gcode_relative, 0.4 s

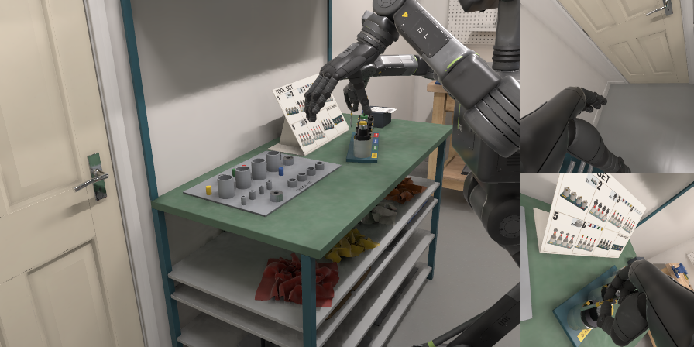R 329 -535 209, -10 -12 -99, 30 -95 8, 0, tips 18 37 106, 19 53 108, 6 45 63, -10 43 56, -22 42 51. L 406 292 422, 0 0 -100, -97 -25 0, 96, tips 15 12 123, 21 -106 124, 4 -106 125, -13 -107 122, -28 -104 102. Base. Camera 437 1245 668, 13 -92 -37, -99 -12 -5

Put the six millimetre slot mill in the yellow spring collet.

T1 G91 G1 X-39.0 Y-38.4 Z12.0 A-0.5 B-0.4 C-5.8 S0.3
T2 G91 G1 X-0.9 Y-0.4 Z0.4
